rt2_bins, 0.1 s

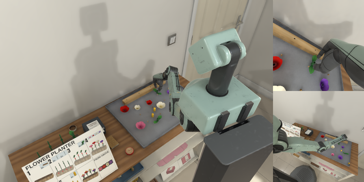R 788 -240 62, 0 0 -100, 99 11 0, 15, tips 19 32 149, 20 80 150, 8 53 89, -13 49 79. Base. Camera -337 438 1215, 68 -30 -67, -41 -91 -1

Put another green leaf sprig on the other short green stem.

0 128 128 122 128 128 128 222 128 128 128 128 128 128 128 128 128 128 128 128 128 128 128
